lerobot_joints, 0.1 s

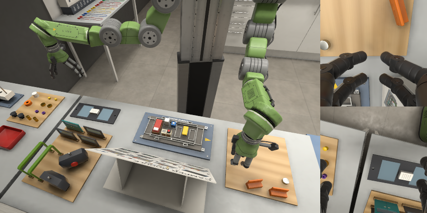R joints 90 27 54 22 134 129 -47, 81 -753 203, 0 0 -100, 0 100 0, 126, tips 18 -74 147, 18 74 147, -18 74 147, -18 -74 147. L joints -16 10 38 59 129 136 -52, 541 59 114, -1 0 -100, 95 -30 -1, 18, tips 18 17 147, 18 -17 146, -18 -17 147, -18 17 147. Torso joints 827. Base. Camera 853 -200 776, -67 -5 -74, -1 100 -6
{"right_j1.pos": 90.1, "right_j2.pos": 26.7, "right_j3.pos": 54.3, "right_j4.pos": 22.3, "right_j5.pos": 133.7, "right_j6.pos": 129.1, "right_j7.pos": -46.5, "right_grip.pos": 100, "right_thumb_x.pos": 18.4, "right_thumb_y.pos": -73.8, "right_thumb_z.pos": 146.7, "right_index_x.pos": 18.4, "right_index_y.pos": 73.7, "right_index_z.pos": 146.7, "right_middle_x.pos": -18.4, "right_middle_y.pos": 73.7, "right_middle_z.pos": 146.7, "right_ring_x.pos": -18.4, "right_ring_y.pos": -73.7, "right_ring_z.pos": 146.7, "left_j1.pos": -16.4, "left_j2.pos": 9.8, "left_j3.pos": 38.3, "left_j4.pos": 58.7, "left_j5.pos": 128.8, "left_j6.pos": 136.4, "left_j7.pos": -52.5, "left_grip.pos": 14, "left_thumb_x.pos": 18.4, "left_thumb_y.pos": 16.7, "left_thumb_z.pos": 146.6, "left_index_x.pos": 18.4, "left_index_y.pos": -17.4, "left_index_z.pos": 146.3, "left_middle_x.pos": -18.4, "left_middle_y.pos": -16.9, "left_middle_z.pos": 146.9, "left_ring_x.pos": -18.4, "left_ring_y.pos": 16.8, "left_ring_z.pos": 146.8, "t1.pos": 826.9, "forward.pos": 0.0, "left.pos": 0.0, "turn_left.pos": 0.0}

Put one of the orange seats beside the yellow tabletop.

{"right_j1.pos": 90.1, "right_j2.pos": 26.7, "right_j3.pos": 54.2, "right_j4.pos": 22.3, "right_j5.pos": 133.7, "right_j6.pos": 129.0, "right_j7.pos": -46.5, "right_grip.pos": 100, "right_thumb_x.pos": 18.4, "right_thumb_y.pos": -73.8, "right_thumb_z.pos": 146.7, "right_index_x.pos": 18.4, "right_index_y.pos": 73.6, "right_index_z.pos": 146.7, "right_middle_x.pos": -18.4, "right_middle_y.pos": 73.6, "right_middle_z.pos": 146.7, "right_ring_x.pos": -18.4, "right_ring_y.pos": -73.6, "right_ring_z.pos": 146.7, "left_j1.pos": -11.7, "left_j2.pos": 16.0, "left_j3.pos": 33.0, "left_j4.pos": 56.1, "left_j5.pos": 131.0, "left_j6.pos": 132.8, "left_j7.pos": -43.3, "left_grip.pos": 15, "left_thumb_x.pos": 18.4, "left_thumb_y.pos": 16.7, "left_thumb_z.pos": 146.7, "left_index_x.pos": 18.4, "left_index_y.pos": -18.1, "left_index_z.pos": 146.3, "left_middle_x.pos": -18.4, "left_middle_y.pos": -17.0, "left_middle_z.pos": 146.9, "left_ring_x.pos": -18.4, "left_ring_y.pos": 16.9, "left_ring_z.pos": 146.7, "t1.pos": 826.9, "forward.pos": 0.0, "left.pos": 0.1, "turn_left.pos": 0.0}
